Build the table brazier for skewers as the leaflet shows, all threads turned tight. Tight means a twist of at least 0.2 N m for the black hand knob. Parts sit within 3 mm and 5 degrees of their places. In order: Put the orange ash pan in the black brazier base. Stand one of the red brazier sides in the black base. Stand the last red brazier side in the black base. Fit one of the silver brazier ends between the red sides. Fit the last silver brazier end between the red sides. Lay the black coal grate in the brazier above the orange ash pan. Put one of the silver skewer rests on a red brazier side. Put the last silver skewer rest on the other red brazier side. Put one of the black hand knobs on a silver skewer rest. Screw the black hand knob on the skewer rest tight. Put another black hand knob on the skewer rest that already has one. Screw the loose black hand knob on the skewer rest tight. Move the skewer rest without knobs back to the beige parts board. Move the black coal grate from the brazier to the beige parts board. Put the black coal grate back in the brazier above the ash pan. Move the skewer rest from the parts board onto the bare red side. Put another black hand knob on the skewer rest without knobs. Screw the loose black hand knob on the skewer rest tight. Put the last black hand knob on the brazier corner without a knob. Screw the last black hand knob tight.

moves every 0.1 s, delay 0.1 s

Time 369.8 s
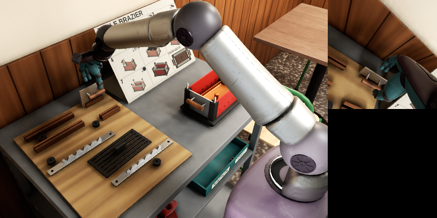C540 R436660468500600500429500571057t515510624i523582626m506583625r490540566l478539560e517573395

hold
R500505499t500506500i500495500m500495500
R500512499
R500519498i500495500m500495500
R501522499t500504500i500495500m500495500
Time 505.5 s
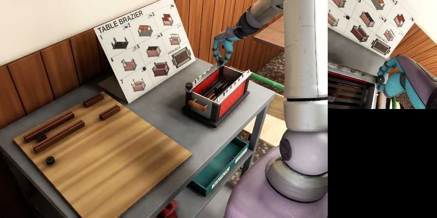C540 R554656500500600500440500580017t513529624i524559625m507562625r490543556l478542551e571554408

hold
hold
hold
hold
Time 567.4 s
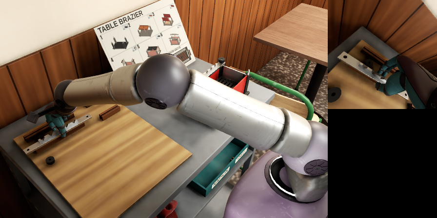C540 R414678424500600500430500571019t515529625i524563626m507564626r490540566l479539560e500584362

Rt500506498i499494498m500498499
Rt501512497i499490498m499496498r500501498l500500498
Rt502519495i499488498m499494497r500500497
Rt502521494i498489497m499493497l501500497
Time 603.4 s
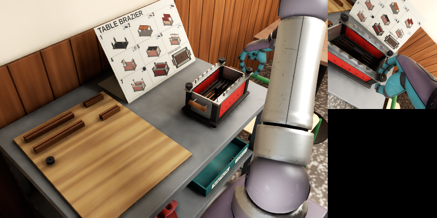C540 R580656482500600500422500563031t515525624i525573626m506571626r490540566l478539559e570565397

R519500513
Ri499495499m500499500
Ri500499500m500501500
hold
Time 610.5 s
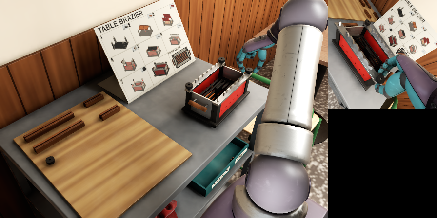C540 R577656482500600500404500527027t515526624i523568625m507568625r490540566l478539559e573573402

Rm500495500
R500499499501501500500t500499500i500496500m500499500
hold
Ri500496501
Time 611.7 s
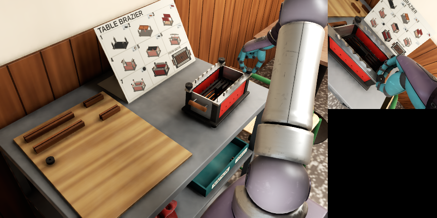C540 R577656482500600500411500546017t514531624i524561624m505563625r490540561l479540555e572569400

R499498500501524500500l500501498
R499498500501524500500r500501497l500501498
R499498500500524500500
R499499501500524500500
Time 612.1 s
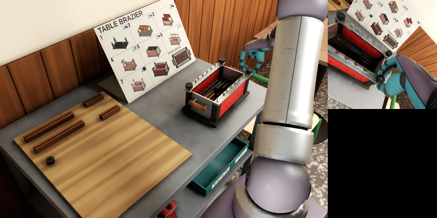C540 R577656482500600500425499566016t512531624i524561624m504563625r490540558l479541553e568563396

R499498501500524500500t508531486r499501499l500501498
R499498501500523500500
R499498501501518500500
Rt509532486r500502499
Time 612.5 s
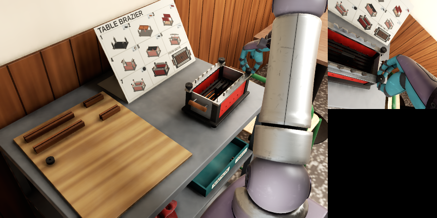C540 R577656482500600500445500584016t512531624i524561624m504563625r490541557l478542551e564559392

hold
hold
hold
Rt511532486
hold
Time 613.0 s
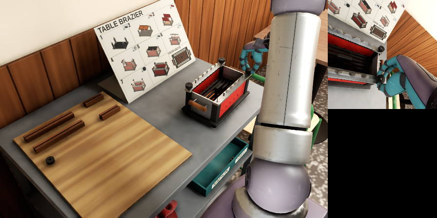C540 R577656482500600501449499586016t511531624i524560624m504563625r490543556l478542550e563558392

hold
R500498501500500500500i496486495
hold
hold
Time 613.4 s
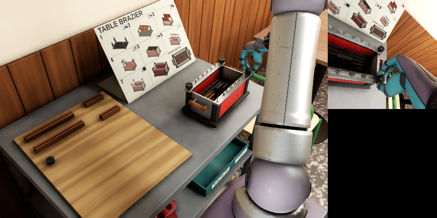C540 R577656482500600500449499586016t512531624i524561625m504562625r490543556l478542550e563558392

hold
R500499501500505500500
R500499501500510500500t511533485
R500499501500514500500
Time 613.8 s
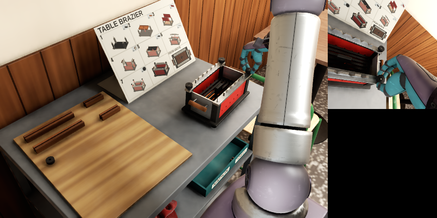C540 R577656482500600500451500587016t513530624i523561625m504562624r490543556l478542550e562558392

R500499501501515500500
R500499501501512500500
hold
hold
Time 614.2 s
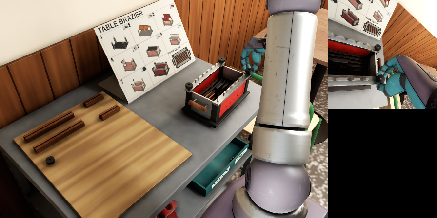C540 R577656482499600501463499593016t513530624i523561625m504562624r490543556l478542550e560557390

hold
hold
hold
hold
hold
hold
R500499499500500500500
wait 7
Rt508524491i498489496m501489496
Rt502507498i499497499m500497499
Rt500499500i500501500m500501500
Rt500497500i500504500m499503500
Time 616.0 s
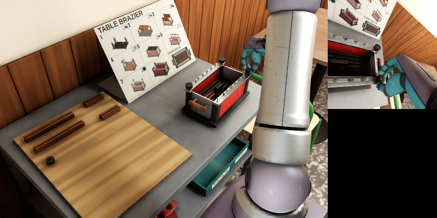C540 R577656482499600500463499593018t513529624i523562625m505563625r490543556l478542550e560557390

R500500499500500500500t501495500i500506500m500505500
Rt502490500i500512500m500511500r500499502l500499501
Rt502492500i501508500m501508500r500498506l501498505
R500499498t501496500m502505500r500499505l501497505
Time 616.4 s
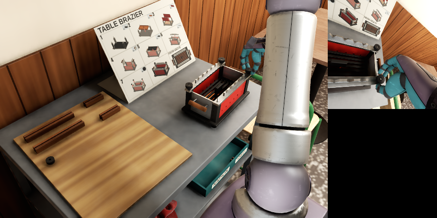C540 R577656482499600500463499593030t513524624i523568625m504569625r490543556l478542551e560557390

Rt501500500r500497505l501498506
Rm501500500r500498503
Rr500499503l500500503
R500498500500501500500r500500502
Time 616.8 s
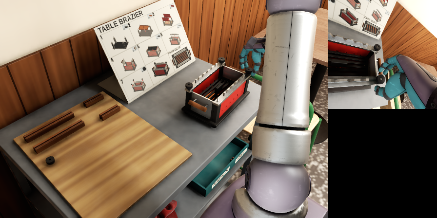C540 R577656482499600500463499593038t515520624i524573625m506573625r490539563l479539558e560557390

R500495501l500500502
R498486500500501499500r500501502
R492478496
R474477487500499500500
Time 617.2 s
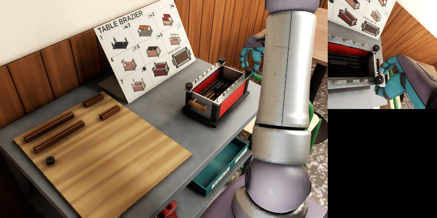C540 R576654482500600500464500593038t515520624i524573625m506573625r490540566l479539560e559556389

R457482477500498500500
R442489469500496500500
R435494465500496500500
R431497464500495500500
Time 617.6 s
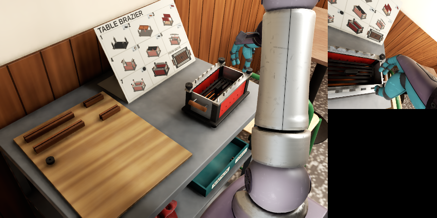C540 R564649476500600500462500593038t515520624i524573625m506573625r490540566l479539560e555551383

R430499463500496500500
R430500463500496500500
R430500463500496500500
R430500463500495500500
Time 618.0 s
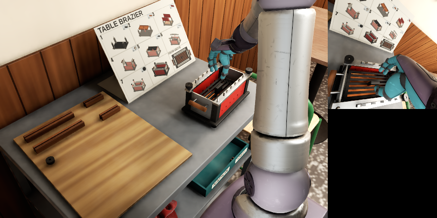C540 R540649463500600501458499591038t515520624i524573625m506573625r490540566l479539560e548544370

R431499463500495500500
R430499463500495500500
R430499464500496500500
R430499464500496500500
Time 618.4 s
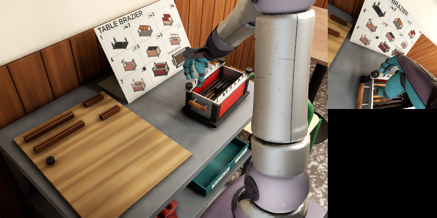C540 R519649452500600501453500588038t515520624i524573625m506573625r490540566l479539560e543542361

R431500464500496500500
R431500464500496501500
R431500463500496501500
R431499463500495501500
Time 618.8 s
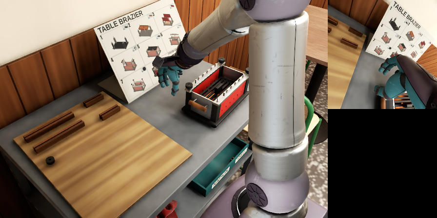C540 R498649441500600501449500586038t515520624i524573625m506573625r490540566l479539560e537541355

R431499464500495500500e467503477
R430499464500495500500
R430499464500496500500
R429499463500496500500
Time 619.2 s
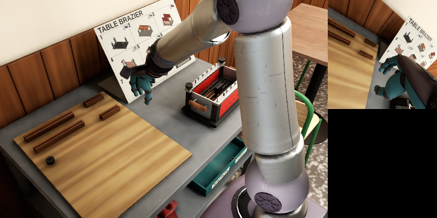C540 R477649430500600501445500584038t515520624i524573625m506573625r490540566l479539560e527542348

R430499463500496500500
R430499463500496501500
R431499463500496501500
R431500463500496501500
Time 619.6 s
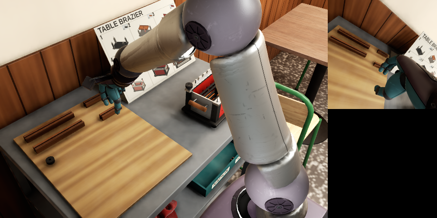C540 R455649419500600500442500581038t515520624i524573625m506573625r490540566l479539560e515546339

R431502463500495500500
R431506464500495500500
R433512465500496500500
R435521466500496500500
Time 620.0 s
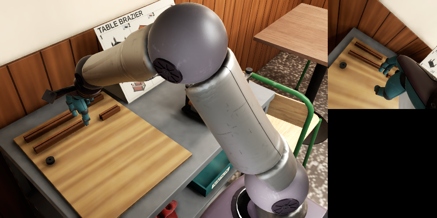C540 R434651408500600500438500579038t515520624i524573625m506573625r490540566l479539560e504552332

R440530468500496501500
R449542473
R460550479500497501500
R475550486
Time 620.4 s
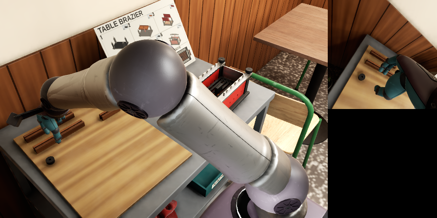C540 R417662399500600501435500576038t515520624i524573625m506573625r490540566l479539560e492563328

R486543492
R495528497
hold
hold
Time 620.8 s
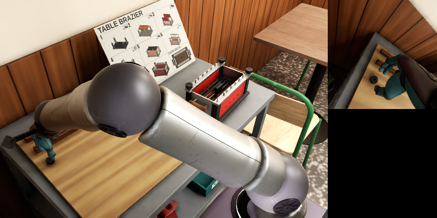C540 R413673397500600501435500576038t515520624i524573625m506573625r490540566l479539560e486569329

hold
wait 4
R502499501
hold
hold
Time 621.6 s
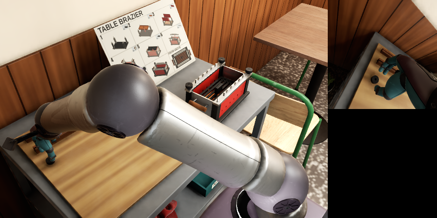C540 R413673397500600501435500576038t515520624i524573625m506573625r490540566l479539560e486569329

R502499500
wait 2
R500507501t500504500i500496500m500495500
R499516501
R499522501
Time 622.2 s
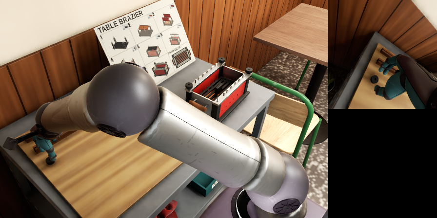C540 R413674397500600501435499576037t515521624i524572625m506573625r490540566l479539560e486569329

R500523501t500503500i500496500m500495500
R501516501t500503500
Ri500496500m500495500
Rt500503500i500496500m500495500
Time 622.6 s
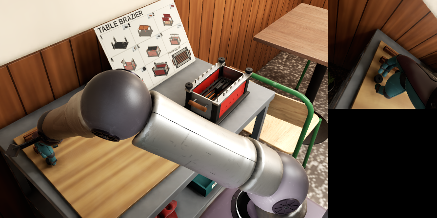C540 R413681397500600501435500576025t515526624i524567625m506565625r490540566l479539560e483573331

R501501500t500503500m500495500
Rt500503500i500496500m500495500
Rt500499500i500496500m500501500
Rt500502500i499500500m500499499
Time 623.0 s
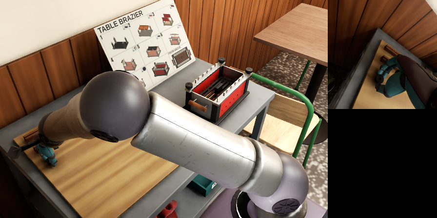C540 R413681397500600501435499576020t515527624i524563625m506561626r490540566l479539560e483573331

R502500500499500500500t500508498i499499499m500497498r500500498l500500499
Rt501512497i499498499m500495498r500500497l501500497
R501499500i500496499
Rt501509498m500494498r500500497l501501497
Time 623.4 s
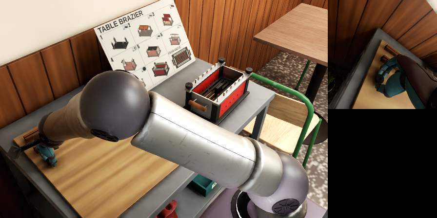C540 R413681397500600500435500576019t515528624i523564625m506561625r490540564l479539558e483573331

Rr500500497l501500497
hold
Ri499496499r500500497l500500498
R502497500
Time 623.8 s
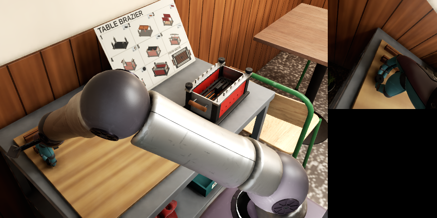C540 R413681397500600500435500576019t515528624i524563625m507561625r490540560l479539555e483573331

R502488500t500510498r500501497l500500498
R502475500l500501498e507491491
R502457500t500511497r500501498e514484487
R503443500i499495499r499501498l500501499e520477486
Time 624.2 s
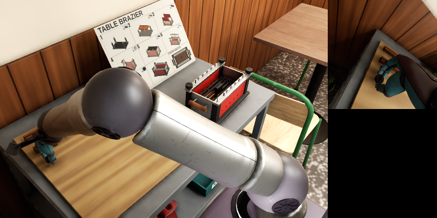C540 R413676397500600500435500576019t515528624i524563625m507561625r490541558l479540552e485570330

R508433502m499494498l500501499e527471489
R517431505t501511497r499501499e533466493
R532437509500499500500r500502499l500501499
R545447513500498500500
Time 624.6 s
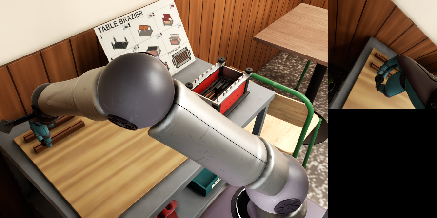C540 R416656398500600500434500575018t515529624i524563625m506561625r490542556l478541551e494561327

R558462517
R566476521500498500500
R570487522500497500500
R572494522500497500500
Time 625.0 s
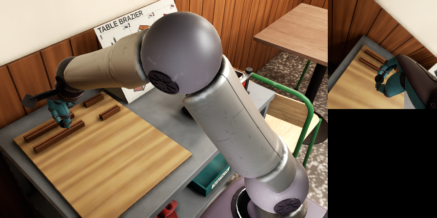C540 R435646404500600500433500574018t515529624i524563625m506561625r490543556l478542551e509549332

R573497522500497500500
R574499522500497500500
R574499522500497500500
R574499522500497499500
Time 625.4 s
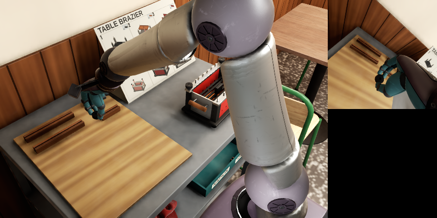C540 R456646412499600500430500572018t515529624i524563625m506561625r490543556l478542551e525542340

R574499522500497499500
R574499522500497499500
R574500522500497500500
R574499522
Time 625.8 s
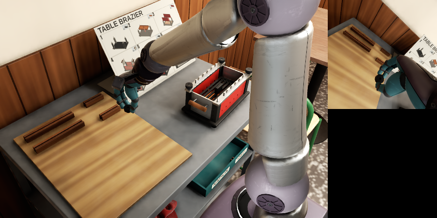C540 R478646419500600499428500570018t515529624i524563625m506561625r490543556l478542551e539539345

R574499522501497500500
R573499522501497500500
R573500523501497500500
R573500523500497500500
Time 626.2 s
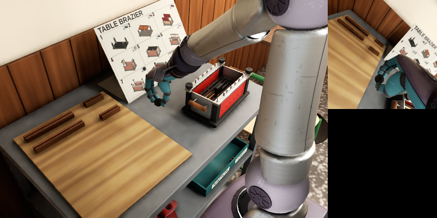C540 R500646426500600500427500568018t515529624i524563625m506561625r490543556l478542551e545538346

R574500523500497500500t500511497i499494498
R574500523500497500500e499503517
R573500522500497500500
R570500521500497500500
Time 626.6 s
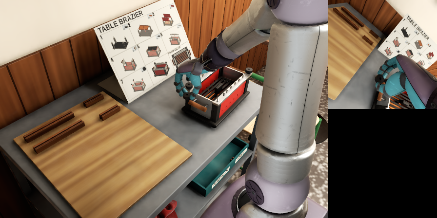C540 R522646434499600500425500566018t515529624i523563625m506561625r490543556l478542551e546539350

R561499518t500509498i500496499m500495498
R551500515500498499500t500508498
R538501511
R528504508
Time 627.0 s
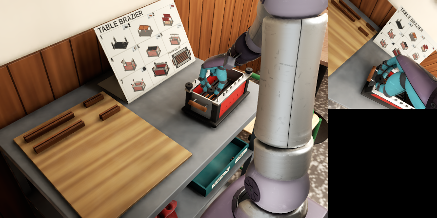C540 R538646439500600500423500564019t515528624i524563625m506561625r490543556l478542551e546540356

R518509504
R510514502
R504512500
hold
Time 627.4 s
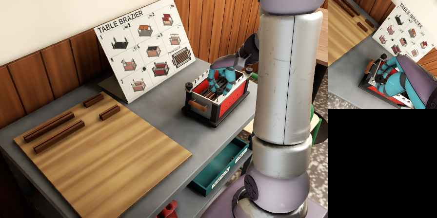C540 R544649440500600500423500563019t515528624i524563625m506561625r490543556l478542551e546542362

hold
hold
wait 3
R500500499501500501500
hold
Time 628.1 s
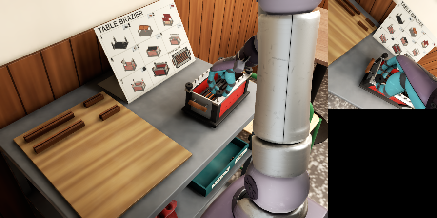C540 R544650440500600500423500564019t515528624i524563625m506561625r490543556l478542551e546542362

hold
R500500499500500500500
hold
hold
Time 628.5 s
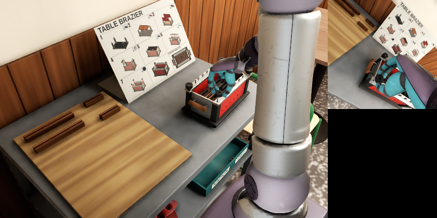C540 R543650440500600500423500564019t515528624i524563625m506561625r490543556l478542551e546542362

hold
R500502501
R500504502500500499500
R500505502t501509498i499496499
R500506501
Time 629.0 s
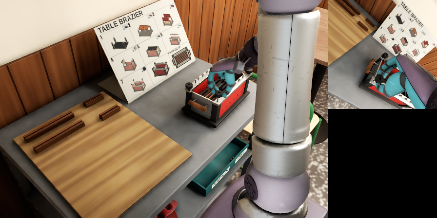C540 R543651441500600500423500564019t515528624i524563625m506561625r490543556l478542551e546542363

R500507500
R500507499
R500506499
hold
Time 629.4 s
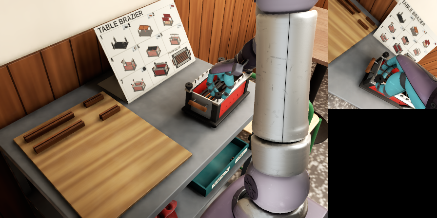C540 R543653441501600500423501564019t515528624i524563625m506561625r490543556l478542551e545543365

hold
hold
hold
R502501499t501504499i499498499m500497499
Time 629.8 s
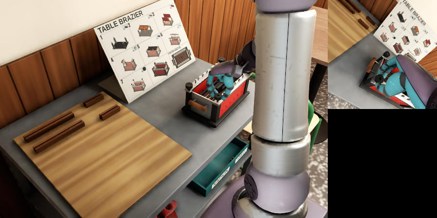C540 R543654441501600500423501564019t515528624i524563625m506561625r490543556l478542551e545543365

R502503498500500501500t500499500i500499500m500499500
R502504498t500498500i500502500m500502500
R502504499t500496500i500504500m500505500
R506503506i500504500
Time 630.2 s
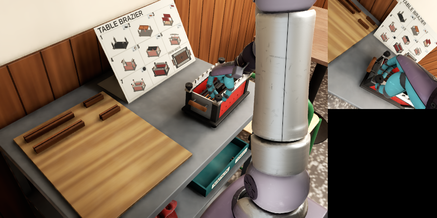C540 R543655441500600500423500564022t515526624i524564625m506562625r490543556l478542551e546543366

R509501513t500498500i500503500
R505500519t500501500
R498499518t500501500i500501500m500503500r500499502l500499501
R491500504i500501500r500496504l501497503
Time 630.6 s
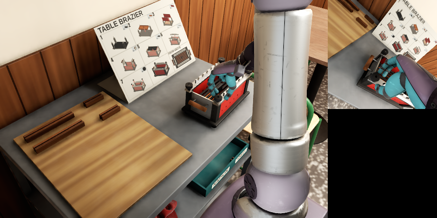C540 R545655445500600500423500564028t515524624i524568625m506566625r490543556l478542551e545545370

R486499489r500499505l501498505
R481499478r500499503
R480499473r500500502l500500502
R489500468t505502500r500500502l500500502
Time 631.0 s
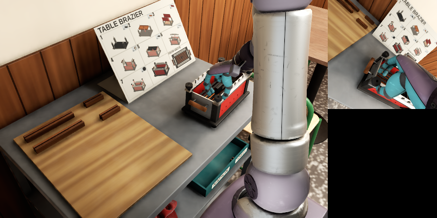C540 R542655443500600500423500564033t509521624i524569625m506569625r490541561l479539556e545544368

R502500468t507507500r500500502
R516500485t504506500r500500502
R525500507t501502500r500500502l501500502
R529500525t499500500r500500502
